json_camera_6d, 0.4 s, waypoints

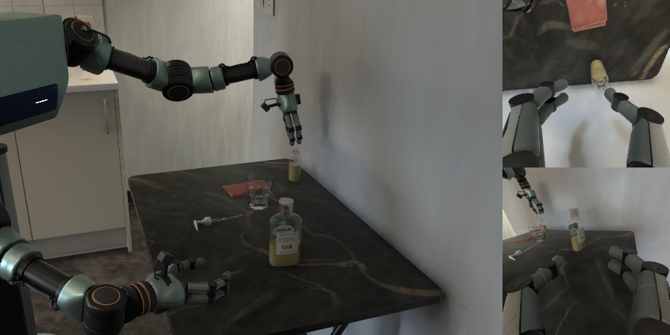R -81 211 1054, 73 -16 67, 68 32 -67, 66, tips 0 -42 146, 12 41 146, -12 41 146. L 132 -99 1670, 18 91 38, -17 -36 92, 54, tips 0 36 145, 12 -35 146, -12 -35 146. Camera 1427, 1 -93 -36
{"right": {"position": [-0.081, 0.211, 1.054], "rotation": [0.106, -0.935, -0.338, 0.675, 0.317, -0.666], "gripper": 0.066, "thumb": [0.000, -0.042, 0.146], "index": [0.012, 0.041, 0.146], "middle": [-0.012, 0.041, 0.146]}, "left": {"position": [0.132, -0.099, 1.670], "rotation": [-0.969, 0.229, -0.089, -0.169, -0.356, 0.919], "gripper": 0.054, "thumb": [0.000, 0.036, 0.145], "index": [0.012, -0.035, 0.146], "middle": [-0.012, -0.035, 0.146]}}

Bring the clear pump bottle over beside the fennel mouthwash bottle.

{"right": {"position": [-0.081, 0.211, 1.054], "rotation": [0.112, -0.934, -0.339, 0.675, 0.322, -0.664], "gripper": 0.066, "thumb": [0.000, -0.042, 0.146], "index": [0.012, 0.041, 0.146], "middle": [-0.012, 0.041, 0.146]}, "left": {"position": [0.132, -0.106, 1.694], "rotation": [-0.951, 0.273, -0.143, -0.238, -0.352, 0.905], "gripper": 0.054, "thumb": [0.000, 0.036, 0.145], "index": [0.012, -0.035, 0.146], "middle": [-0.012, -0.034, 0.146]}}
